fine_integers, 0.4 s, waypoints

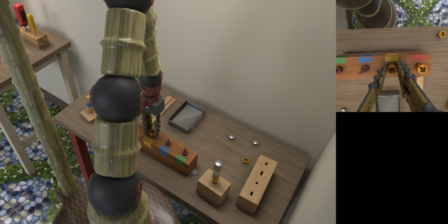R 368 296 919, 0 0 -100, -25 97 0, 31. Camera -124 -368 1871, 46 53 -72, 76 -65 1
36838,29638,91856,3944,-31123,8,3070

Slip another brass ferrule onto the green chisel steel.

36277,30342,96753,3947,-31136,-2,3350
